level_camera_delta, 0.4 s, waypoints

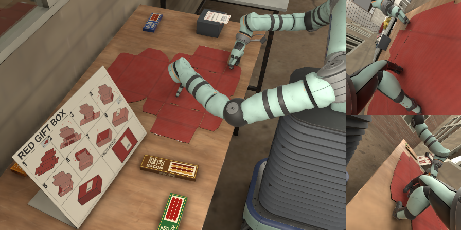R 267 1031 1285, -12 99 -11, -56 -16 -81, 16, tips 14 19 91, 14 58 92, 5 37 62. L 40 1022 1149, -20 97 10, -35 3 -94, 81, tips 11 13 102, 18 -89 104, 3 -89 105. Base. Camera 1033, 0 72 70, 100 0 0

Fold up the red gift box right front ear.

R496492494497500501487t500503499i500499500m500500500 L499515499499501499500t505494502i500500500m503497500 B500500500
